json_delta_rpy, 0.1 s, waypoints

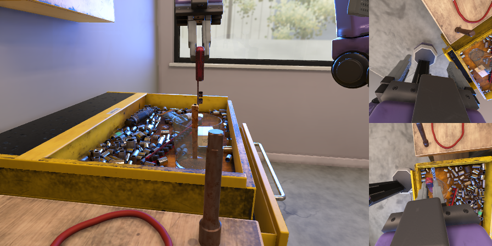R 491 -372 300, 20 36 -91, 82 -57 -5, 16. L 526 -27 351, 0 0 -100, 0 -100 0, 94. Camera 795 33 307, -53 -80 -30, -84 55 2

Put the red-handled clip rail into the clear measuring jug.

{"right": {"position": {"x": -9.7, "y": -4.5, "z": -63.5}, "grip": 0.00}, "left": {"position": {"x": 0.0, "y": -0.1, "z": 0.1}}}
